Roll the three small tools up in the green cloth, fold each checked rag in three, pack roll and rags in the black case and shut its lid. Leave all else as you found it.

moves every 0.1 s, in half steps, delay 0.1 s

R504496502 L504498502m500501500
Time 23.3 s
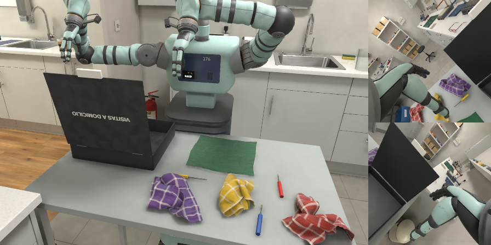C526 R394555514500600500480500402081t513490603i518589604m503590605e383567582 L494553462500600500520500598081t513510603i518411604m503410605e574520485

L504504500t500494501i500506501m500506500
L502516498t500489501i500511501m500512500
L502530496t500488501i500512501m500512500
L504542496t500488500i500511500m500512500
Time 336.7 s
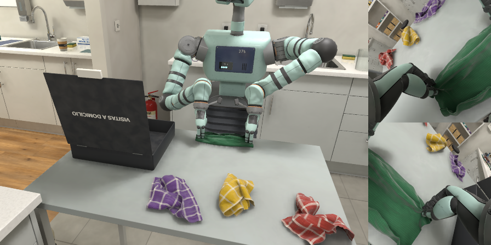C526 R517639515505597524481524405000t512532605i518541605m504541605e479625579 L565639505505597524520476595000t513470606i519460605m504461605e628546516

R498486492520500497500e498476464 L498486492522500495500
R498486492522500497500e478462459 L498486492522500495500
R496488492522500495500e468454458 L500488492520500495500
R496488494518500495500e474458466 L500490494518500497500
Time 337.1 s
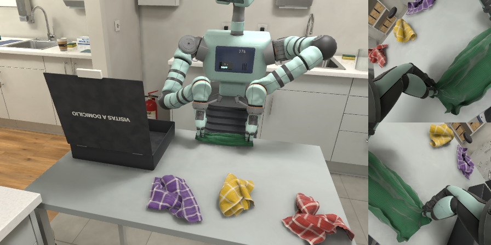C526 R517636513508591540482541410000t512532605i518542605m504541606e476618570 L565636504509591540519459589000t513470606i519459605m504461605e628545517

R498488496514500497500e481466475 L500490496516500497500
R498490498510500497500e487474481 L500490498512500497500
R498492500508502498500e489480485 L500494500508500498500
Re494488492 L500496500
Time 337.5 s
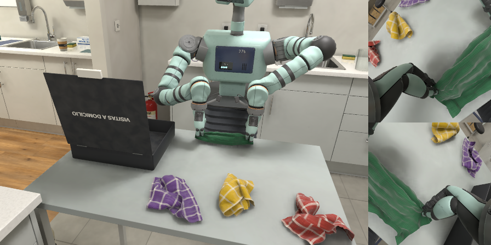C526 R516635512510587548482549415000t512532605i518542605m504541606e472611566 L565635503510587549518450585000t513470606i519459605m504461605e627546516

hold
hold
hold
hold
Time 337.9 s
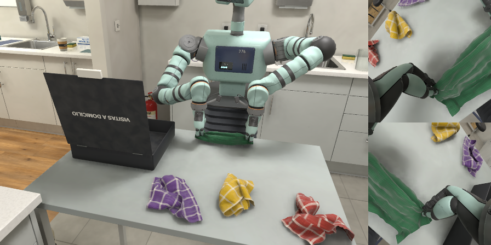C526 R516635512510587548482549415000t512532605i518542605m504541606e472611565 L565635503510587549518450585000t513470606i519459605m504461605e627546516

R500496502504498498500 L500496502502500500500
R500496500506498498500e495486490 L500496500506500498500
R500494498508500498500e491478485 L502496498508500496500
R500494498510500497500e493476484 L500494496510500497500
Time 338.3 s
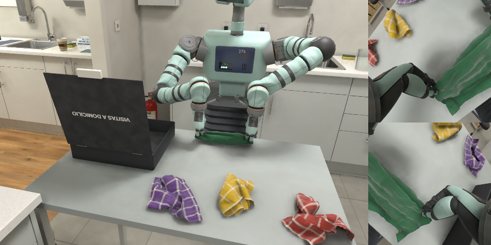C526 R517634512511585552483553417000t512532605i518542605m504541606e470608564 L565634502511584553517446583000t513470606i519459605m504461605e626546516

R498494496514500497500 L500492496512500497500
R498492496516500497500 L500492496516500497500
R498492496516500497500e499470478 L500494496518500497500
R500492496516500497500e499468478 L500494496518500497500
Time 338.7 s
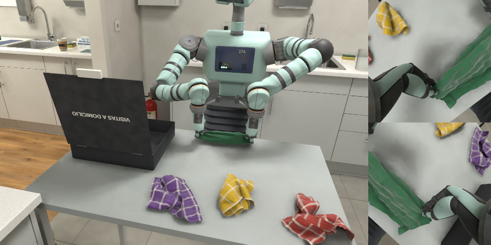C526 R516633511512578562484563424000t512532605i518542605m504541606e470602559 L565633501513577562516436576000t513470606i519459605m504461605e625549516

R498492496518500495500 L500494496516500497500
R498494496518500495500 L500494496516500497500
R498496496516500497500 L498496496518500495500
R498494496516500497500 L498496496518500497500
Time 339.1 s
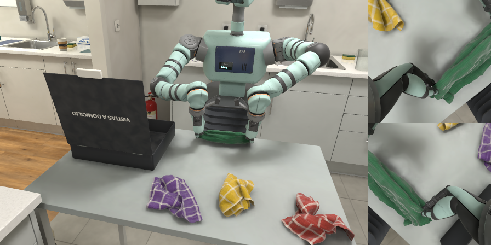C526 R516632510515568572486573434000t512532605i518542605m504541606e471597555 L564632500515567572514426566000t513470605i519459605m504461605e621552515

R498496496516500497500 L500496496516500497500
R500496496516500497500 L500496496516500497500
R500494496514500497500e515478483 L498496496514500497500
R498496498512500497500 L500496498512500497500
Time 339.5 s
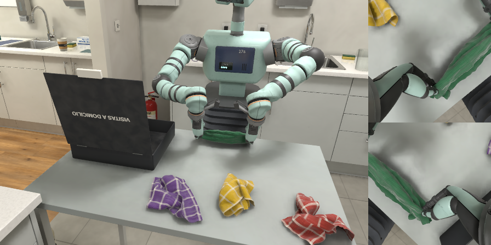C526 R516632509516558580488582444000t512533605i518542605m504541606e474592552 L564632499517557580512418556000t513470605i519459605m504461605e617556515

R498496498508500498500 L500496500508500498500
R500496500506500498500 L500498500506500498500
hold
L502496502
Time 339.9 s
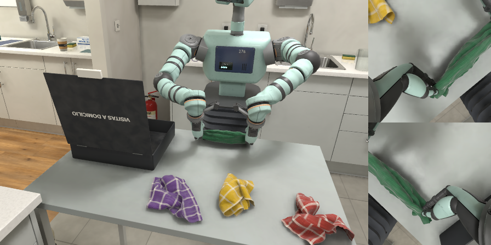C526 R516632508517553583490585448000t512533605i518542605m504541606e475591550 L564632499517553583511415552000t513470605i519459605m504461605e615558515

hold
hold
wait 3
R500496504
hold
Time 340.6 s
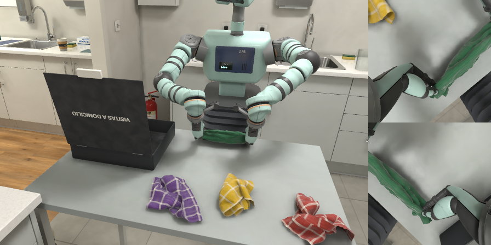C526 R516632508517553583490585448000t512533605i518542605m504541606e475591550 L564632498517553583511415552000t513470605i519459605m504461605e615558515

hold
hold
R500498500 L500498500
R500500498 L500500498e498520500
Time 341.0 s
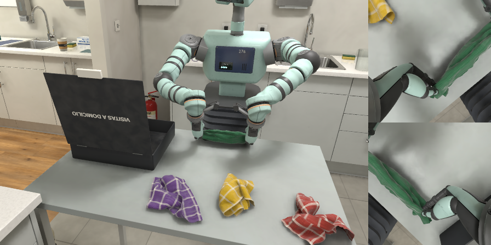C526 R516632508517553583490585448000t512533605i518542605m504541606e475591550 L564632498517553583511415552000t513470605i519459605m504461605e615558515

R498502496 L500502496e496530498
R498504494502500500500 L500506494502500500500
R499504490 L499506490502500500500
R497506488502500500500 L499506488502500500500e482528503
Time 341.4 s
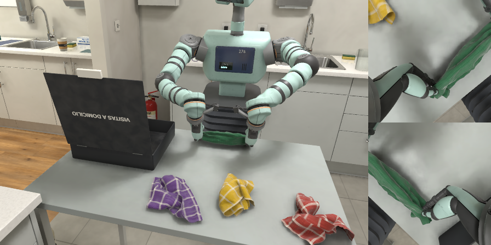C526 R515633506517552584490585449000t512533605i518542605m504541606e478591549 L564633496517552584511415551000t513470605i519459605m504461605e613563515

R497508488 L499506488e482530503
R499506488 L497508490e480526503
R499506488 L497508488e478526505
R497506488 L497506488e476526505
